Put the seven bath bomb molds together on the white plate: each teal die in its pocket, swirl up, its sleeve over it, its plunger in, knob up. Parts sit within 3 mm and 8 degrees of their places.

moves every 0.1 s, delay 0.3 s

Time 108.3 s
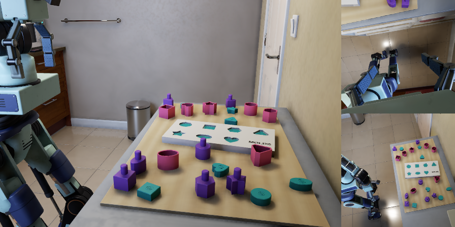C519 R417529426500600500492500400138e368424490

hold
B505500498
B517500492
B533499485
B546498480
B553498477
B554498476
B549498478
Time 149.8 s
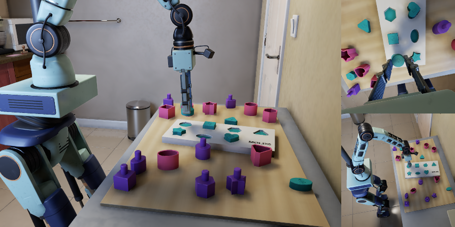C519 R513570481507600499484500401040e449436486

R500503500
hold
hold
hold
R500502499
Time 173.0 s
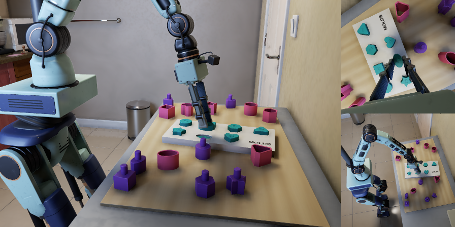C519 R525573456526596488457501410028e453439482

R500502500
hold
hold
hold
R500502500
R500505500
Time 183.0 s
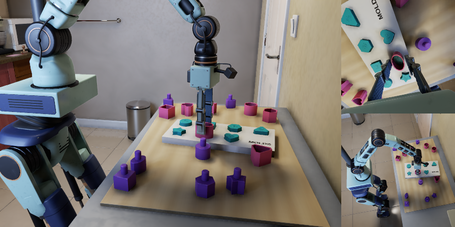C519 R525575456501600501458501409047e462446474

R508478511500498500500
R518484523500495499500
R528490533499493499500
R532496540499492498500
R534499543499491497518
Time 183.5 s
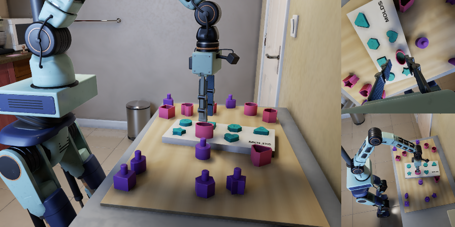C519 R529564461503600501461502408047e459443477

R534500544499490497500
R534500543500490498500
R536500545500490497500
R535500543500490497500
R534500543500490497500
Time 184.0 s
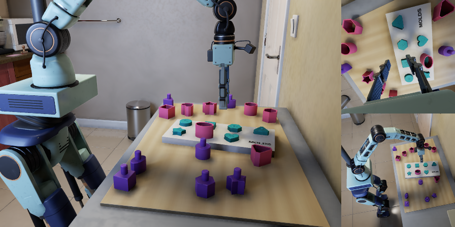C519 R547563484506600500477501403065e467450486

R535501544500490496500
R534501544500490496500
R533503543500490497500
R531509539500491497500
R525514532501493497500
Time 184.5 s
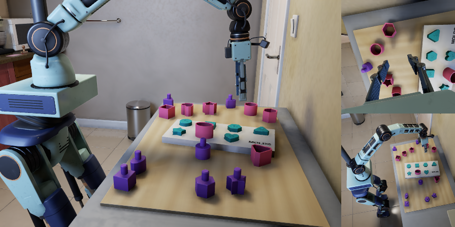C519 R566563508511599501496501400065e478463495

R515516519501496498500
R507514507
R503510502
R501506501
R500502500
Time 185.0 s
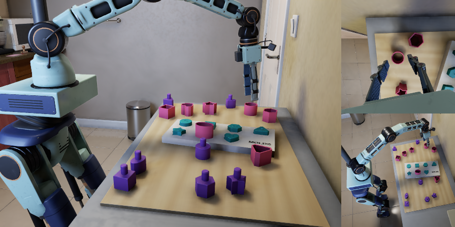C519 R577570522513599502507501400065e485478501

hold
hold
hold
R500506500
R500513499499501500500
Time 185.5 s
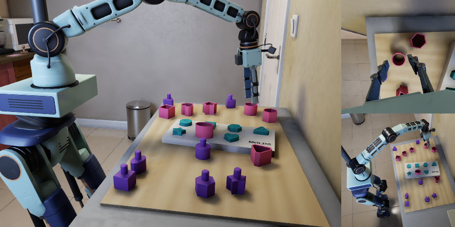C519 R577571522514599503506502400065e485478501

R500517499
R500517500
R499513500
R500507500
R500502500
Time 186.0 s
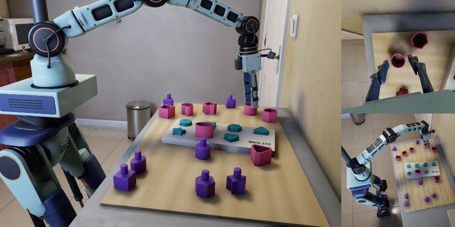C519 R577578522514599502506501400065e486481502

hold
hold
hold
R500500500500500500460
R500500500500500500460
R500500500500500500460
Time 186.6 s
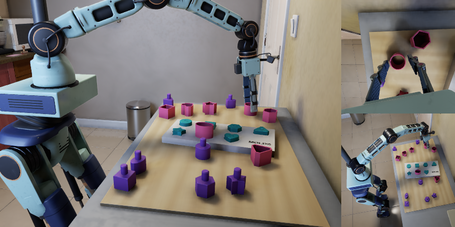C519 R577580522514599502506501400065e487482502

R500500500500500500460
R500500500500500500490
R500500500500500500490
R500496500500500500490
R500490500
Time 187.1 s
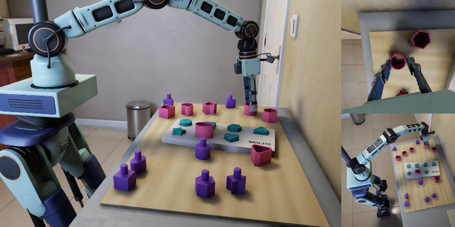C519 R577580522514599502506501400048e487482502

R495480497500499500500
R487471492500497500500
R475469484500494500500
R464474477500493501500
R458481473500492501500
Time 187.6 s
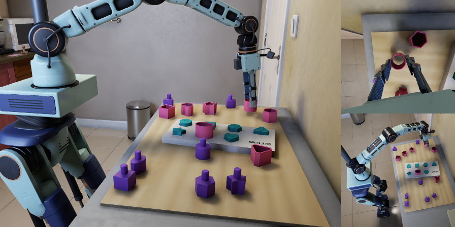C519 R575572520514599502508501400048e484474501

R455488473500492501500
R453494472500492501500
R453497471500492501500
R453499471500492502500
R454500472500492502500
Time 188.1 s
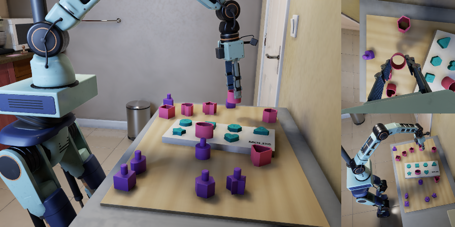C519 R553563507515599504522500403048e467450490

R453501472500492501500
R454501471500492501500
R455502473500492501500
R458506475499493501500
R467510480499495501500
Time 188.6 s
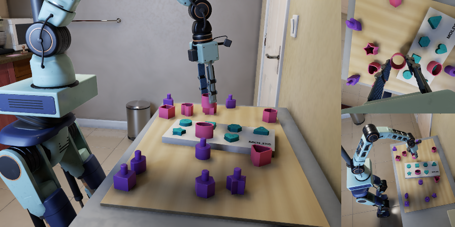C519 R527563491514599506537500407048e451437481

R480514487500497501500
R491513494
R497510499
R500505500
hold
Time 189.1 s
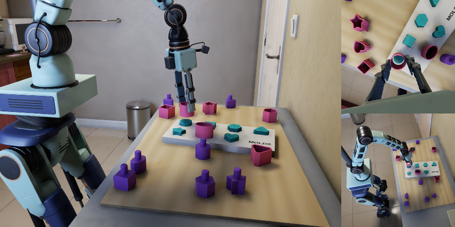C519 R512568482513599507545500411048e444434476

R500501500
hold
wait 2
R500502500
R499503500
R499505500500500499500
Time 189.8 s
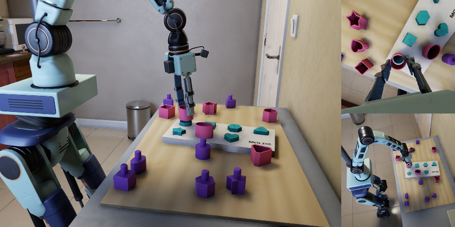C519 R512570482513599506545500411048e445435476

R500505499
R500505499
R500505500
R500505500
R500506500
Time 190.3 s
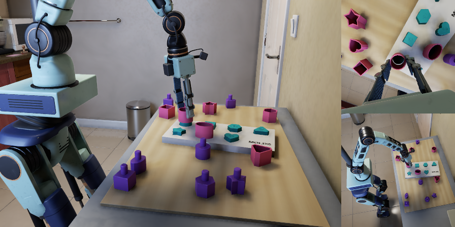C519 R512572482513599507545500411048e446435476

R500505500
R500504500
hold
hold
R500500500500500500511
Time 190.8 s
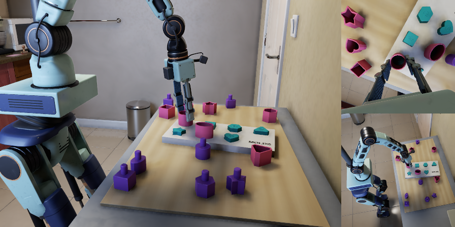C519 R512575482513599507545500411048e449436475

hold
hold
hold
hold
R500494500
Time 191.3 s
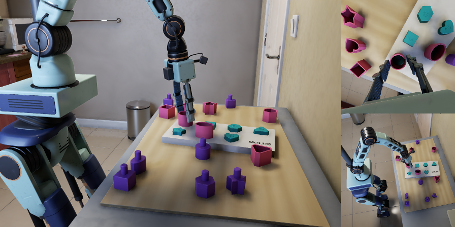C519 R512575482513599507545500411059e449437475

R500487500
R500481502
R498479506500499501500
R493482516499494502500
R487487527498490503500
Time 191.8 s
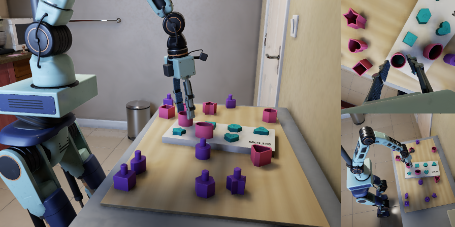C519 R512570482513599506545500411059e445434476

R483493536498486504500
R481497540498484504500
R481501541497483504500
R481503541497483504500
R482508537497484504500
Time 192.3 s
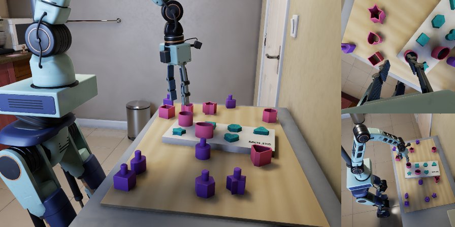C519 R505564497507600505562500421059e440431482

R485512531497487503500
R491515521499492502500
R496515510500497501500
R498511502
R499506500
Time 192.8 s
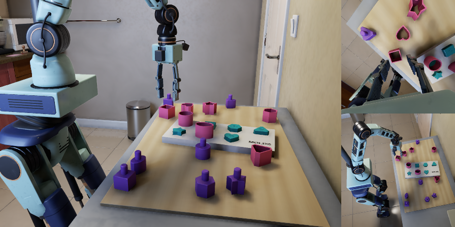C519 R497569515501600500580500440059e444433489

hold
R501501499
hold
hold
hold
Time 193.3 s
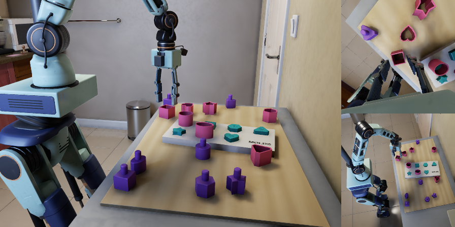C519 R496572516500600501580500440059e446434490

R500506500
R500513500
R500517500
R500517500
R500513500
R500507500
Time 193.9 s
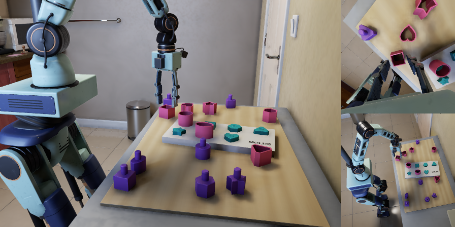C519 R496576516500600501580500440059e450437491

hold
hold
R500500500
hold
R500500500500500500460
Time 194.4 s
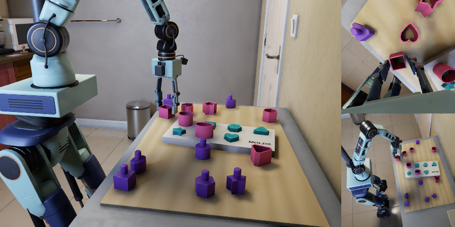C519 R496580516500600501580500440059e452438491

R500500500500500500460
R500500500500500500460
R500500500500500500460
R500500500500500500490
R500500500500500500490
R500499500500500500490
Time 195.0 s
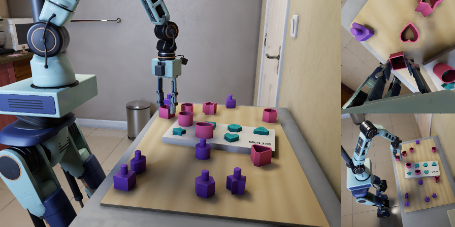C519 R496580516500600501580500440043e452438491

R500494500
R501486500500499500500
R503475497500497500500
R507467492500496500500
R516464482500494500500
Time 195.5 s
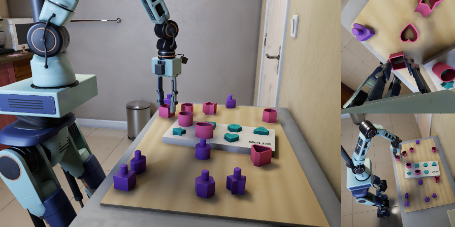C519 R496577516500600501580500440043e450437491

R524468474500493501500
R530477467500493501500
R532487464500492500500
R534495462499492500500
R535499461499492500500
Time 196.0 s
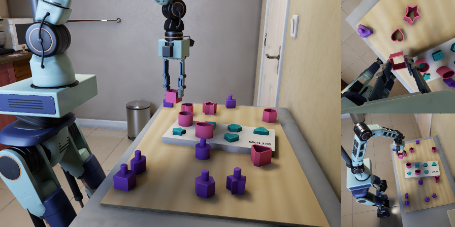C519 R506560505500600501586500450043e443433484

R535503461500492499500
R534506462500492499500
R530513466499493499500e522517488
R525518472499495499500
R515519484499497499500
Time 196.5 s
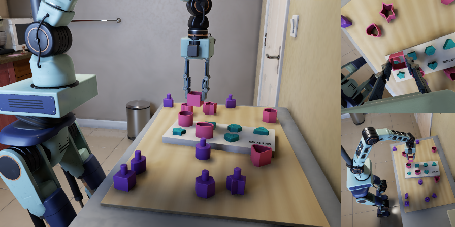C519 R525560484500600501593501464043e454440474

R507517493
R502511498
R500506500
hold
R500501501
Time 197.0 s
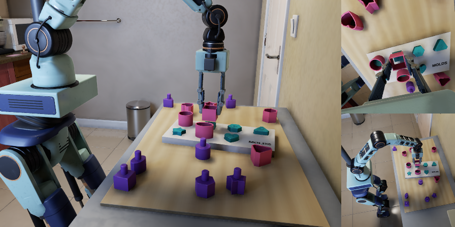C519 R532569476500600500595500469043e462447470

hold
hold
hold
R499502500
R499505500
R500506500
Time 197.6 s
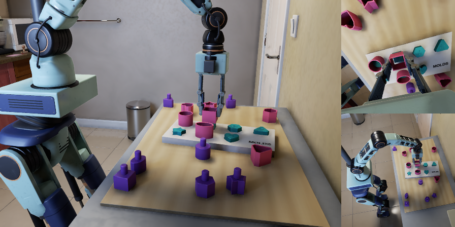C519 R532570476500600500595500468043e462447471

R500505500
R500505500
R500505500
R500506500
R500506500
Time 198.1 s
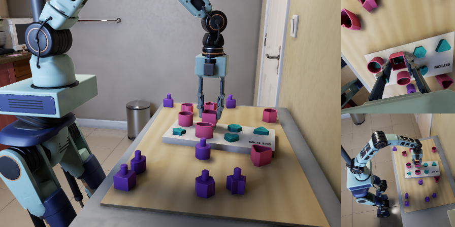C519 R532572476500600500595500468043e463448470

R500505500
R499504500
hold
hold
R500501501500500500511
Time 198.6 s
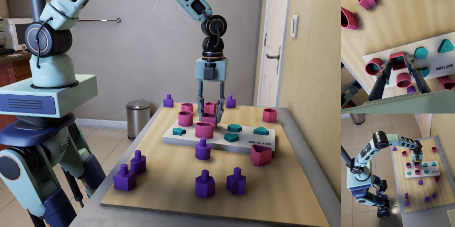C519 R532575476500600500595500468043e465449470

hold
hold
hold
R500497500
R500491500
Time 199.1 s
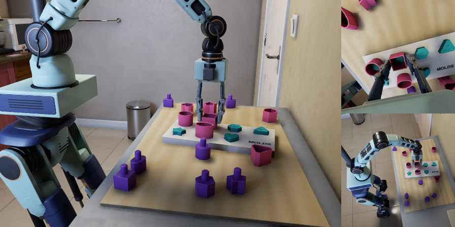C519 R532575476500600500595500468054e465449470

R500484500
R500479502
R497480510500499500500
R492483522500497500500
R488489535500495500500
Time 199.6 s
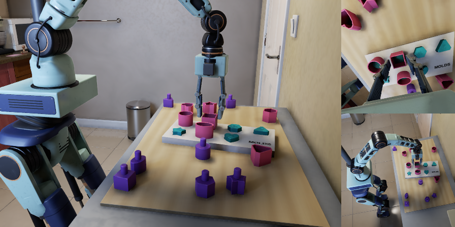C519 R532570476501600500595499468054e463447470

R486494544500493500500
R484498548500492501509
R484499549501492501500
R484500549501492500500
R484502547500493500500
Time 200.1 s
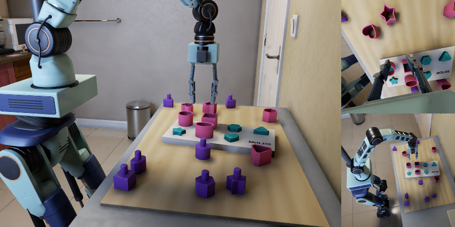C519 R525564495501600500598499478056e457442478

R485506545500493500500
R486511540501494500500
R490514529501495500500
R495514514
R498512505
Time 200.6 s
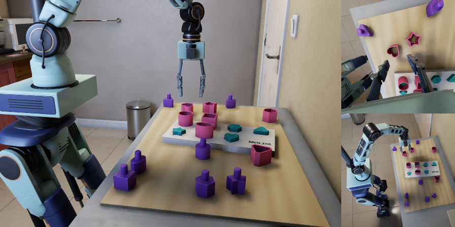C519 R517566520501600500600499491063e457441488

R500508501
hold
R500501500
R500501499
hold
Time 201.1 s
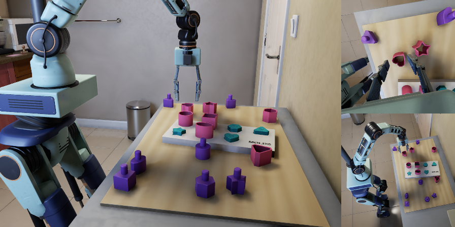C519 R516572524501600501600499494063e459443490

hold
hold
R500506500
R500512500
R500517500
R500517500
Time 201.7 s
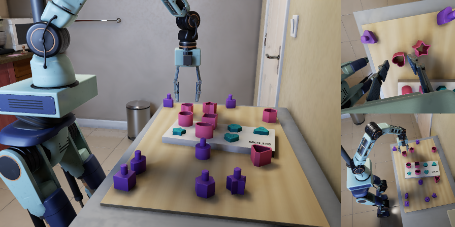C519 R516572524501600501600499494063e460444490

R500513500
R500507500
R500502500
hold
hold
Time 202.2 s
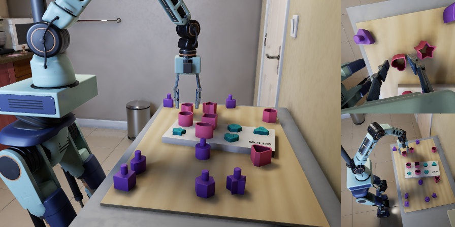C519 R516580524501600501600500494063e464447491

hold
R500500500500500501460
R500500500500500501460
R500500500500501500460
R500500500500501500460
R500500500500500500490
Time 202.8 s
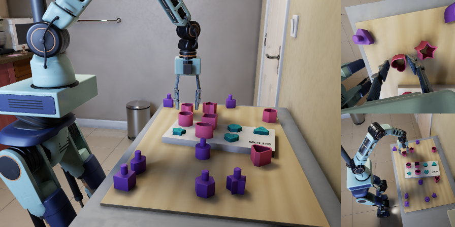C519 R516580524500600501600500494057e464447491

R500500500500499500490
R500497500500500500490
R500490500
R501484498500505500500
R503479494500510500500
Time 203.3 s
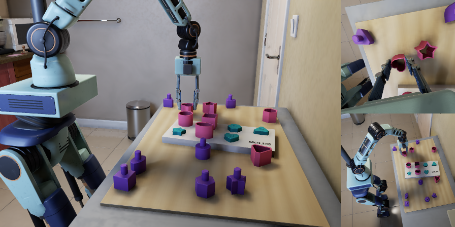C519 R516580524500600501600500493046e464447491

R504479490500514500500
R505482488500517500500
R506486486499518500500
R507487484499519500500
R507490483500519500500
